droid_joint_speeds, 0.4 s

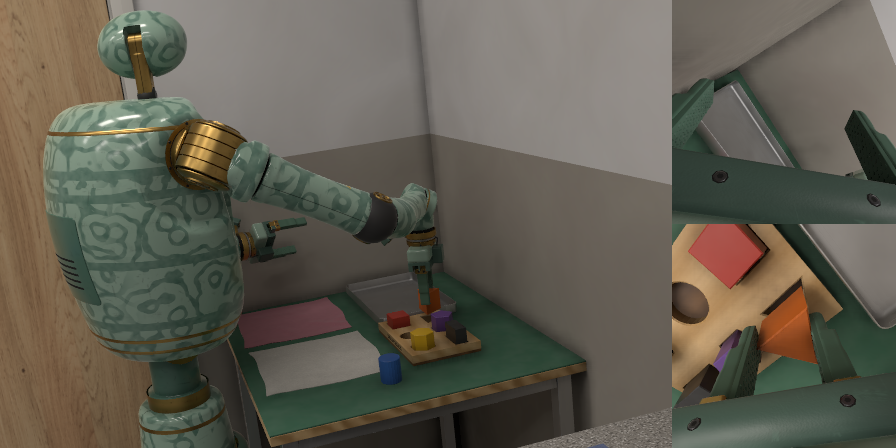R joints 60 19 -67 63 88 -102 -60, 544 -154 79, 1 0 -100, 76 65 1, 41. L joints -18 6 -2 120 26 -12 30, 450 221 188, 99 -14 -5, -6 -70 71, 110. Torso joints 408. Base. Camera -539 -1502 656, 53 82 -22, 82 -56 -12

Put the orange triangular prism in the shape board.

[-0.02, -0.04, 0.00, -0.10, -0.06, 0.08, -0.08, 0.72, 0.00, 0.00, 0.00, 0.00, 0.00, 0.00, 0.00, 0.00, 0.000, 0.000, 0.000, 0.000]
